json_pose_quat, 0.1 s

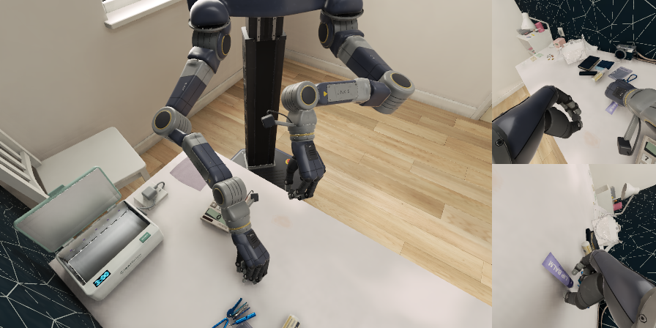R 705 -195 21, 38 -33 -87, 71 71 4, 21, tips 15 22 124, 15 72 125, 6 44 74, -10 40 66, -22 39 59. L 570 -56 189, 11 -29 -95, -93 -37 0, 10, tips 16 -34 125, 24 -58 126, 6 -60 125, -10 -41 63, -21 -40 57. Camera 928 -220 753, -64 8 -77, 15 99 -2
{"right": {"position": [0.705, -0.195, 0.021], "rotation": [0.246, 0.374, 0.890, -0.083], "gripper": 0.021, "thumb": [0.015, 0.022, 0.124], "index": [0.015, 0.072, 0.125], "middle": [0.006, 0.044, 0.074], "ring": [-0.010, 0.040, 0.066], "little": [-0.022, 0.039, 0.059]}, "left": {"position": [0.570, -0.056, 0.189], "rotation": [0.091, 0.818, -0.552, 0.131], "gripper": 0.010, "thumb": [0.016, -0.034, 0.125], "index": [0.024, -0.058, 0.126], "middle": [0.006, -0.060, 0.125], "ring": [-0.010, -0.041, 0.063], "little": [-0.021, -0.040, 0.057]}}

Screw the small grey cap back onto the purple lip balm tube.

{"right": {"position": [0.705, -0.195, 0.015], "rotation": [0.246, 0.374, 0.890, -0.081], "gripper": 0.015, "thumb": [0.015, 0.026, 0.124], "index": [0.015, 0.067, 0.125], "ring": [-0.010, 0.041, 0.066], "little": [-0.021, 0.039, 0.060]}, "left": {"gripper": 0.000, "thumb": [0.015, -0.038, 0.123], "index": [0.023, -0.056, 0.125], "middle": [0.006, -0.058, 0.124], "ring": [-0.010, -0.041, 0.062]}}
